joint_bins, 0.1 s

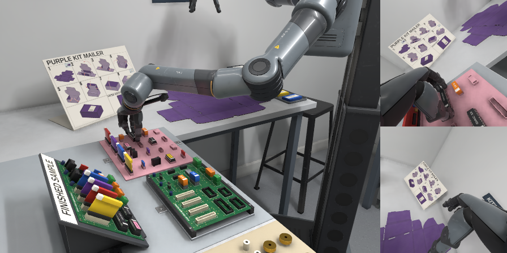R joints 49 74 -17 116 -110 93 -136, 508 -196 1239, 0 0 -100, 100 0 0, 96, tips 17 -13 122, 29 106 123, 6 107 125, -18 107 121. L joints 24 47 -23 78 76 -55 -39, 620 323 875, 1 -4 -100, -72 69 -4, 48, tips 16 -13 124, 26 -77 125, 6 -80 125, -13 -40 67. Torso joints 754. Base. Camera 159 1225 1342, 26 -88 -41, -96 -28 0

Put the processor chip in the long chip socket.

128 128 128 128 128 128 128 255 128 128 128 128 128 128 128 128 128 128 128 128 128 128 128 128 128 128 128 82 128 125 127 128 130 128 128 129 128 128 128 127 128 128 128 128
